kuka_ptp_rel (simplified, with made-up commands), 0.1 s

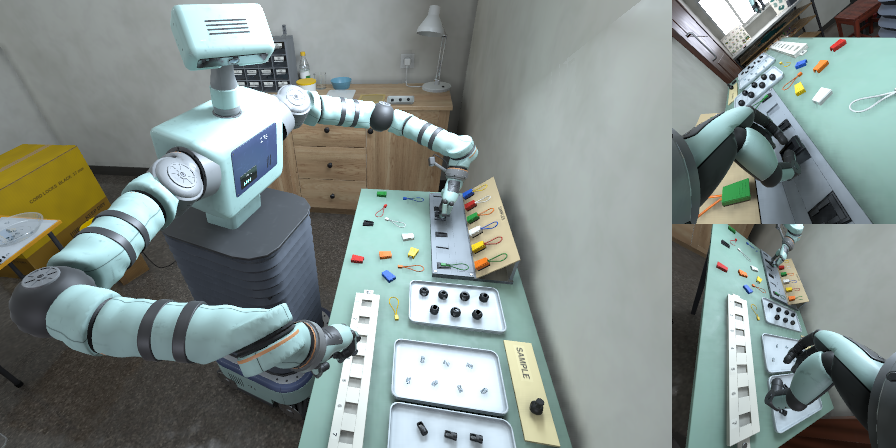R joints 53 90 -44 96 139 -69 -30, 503 -361 162, 1 0 -100, 50 87 1, 15, tips 14 20 91, 14 59 91, 5 36 62. L joints 63 57 -55 65 141 -84 -40, 558 265 41, -17 -6 -98, -25 97 -2, 5, tips 15 -25 91, 15 -49 92, 6 -36 57. Torso joints 204. Base. Camera 659 -618 688, -37 69 -62, 90 42 -6

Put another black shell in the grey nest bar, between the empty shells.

R: GRIP(15.1)
L: PTP_REL {A1 0.01, A2 -0.15, A3 0.01, A4 -0.19, A5 -0.06, A6 -0.01, A7 -0.06}
L: GRIP(0.0)
